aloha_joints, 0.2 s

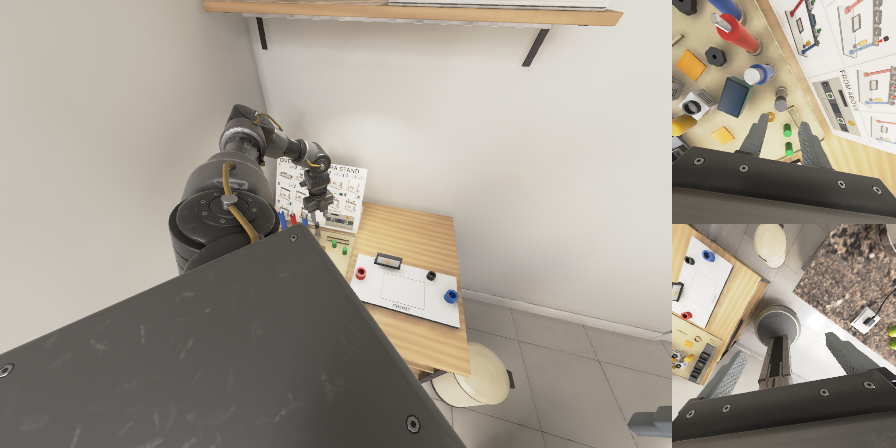R joints 128 28 -91 137 -75 35 -156, 351 -160 536, 0 0 -100, 0 -100 0, 110. L joints 71 74 -110 78 -52 1 5, 376 646 146, 0 2 -100, 100 0 0, 42. Torso joints 920. Base. Head 58 49. Camera 91 67 833, 35 56 -75, 85 -53 0
[1.241, 1.298, -1.912, 1.354, -0.908, 0.025, 0.090, 0.38, 2.239, 0.482, -1.596, 2.387, -1.301, 0.607, -2.729, 1.00, 0.920, 0.000, 0.000, 0.000, 1.008, 0.848]

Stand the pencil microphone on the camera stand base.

[1.200, 1.291, -1.912, 1.283, -0.871, 0.084, 0.089, 0.38, 2.238, 0.482, -1.598, 2.385, -1.302, 0.606, -2.733, 1.00, 0.920, 0.000, 0.000, 0.000, 1.006, 0.849]
